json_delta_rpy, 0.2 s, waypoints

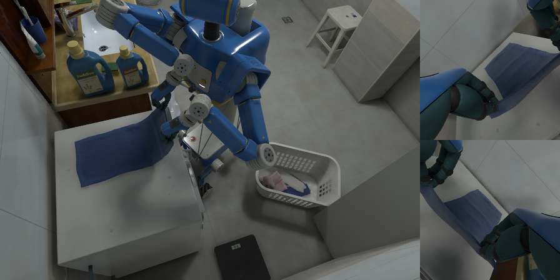R 373 36 1006, 6 -2 -100, 95 -32 7, 0, tips 16 41 125, 21 51 126, 4 49 125. L 446 184 1006, 6 -3 -100, -89 44 -7, 0, tips 17 -48 123, 22 -56 125, 4 -52 124. Base. Camera 738 655 1909, -38 -34 -86, -72 70 4

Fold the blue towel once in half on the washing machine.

{"right": {"position": {"x": 37.4, "y": -17.3, "z": 13.9}, "rotation": {"roll": -1.4, "pitch": -3.8, "yaw": 0.5}, "thumb": {"thumb_x": 3.3, "thumb_y": 32.3, "thumb_z": -16.5}, "index": {"index_x": -2.8, "index_y": -21.8, "index_z": -11.0}, "middle": {"middle_x": 0.6, "middle_y": -10.8, "middle_z": -6.3}}, "left": {"position": {"x": 34.9, "y": -15.9, "z": 13.6}, "rotation": {"roll": -1.9, "pitch": -3.4, "yaw": 0.6}, "thumb": {"thumb_x": 2.7, "thumb_y": -25.1, "thumb_z": -13.6}, "index": {"index_x": -1.7, "index_y": 16.3, "index_z": -7.6}, "middle": {"middle_x": 0.5, "middle_y": 8.8, "middle_z": -4.7}}}
